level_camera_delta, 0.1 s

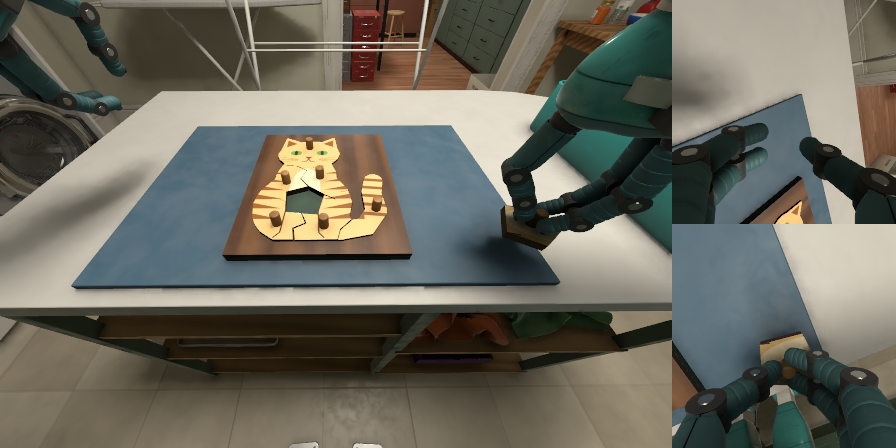R 204 163 155, 4 100 0, 94 -3 -35, 1, tips 0 -10 146, 12 9 147, -12 9 147. L -287 98 314, -1 80 60, 30 -57 76, 26, tips 0 22 146, 12 -21 147, -12 -21 147. Base. Head 0 50. Camera 240, 0 77 64, 100 0 0

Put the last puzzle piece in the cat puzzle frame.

R465491509499471499499t500503498i500497499m500496499 L500500500500500500501t500500500i500500500m500499500 B500500500
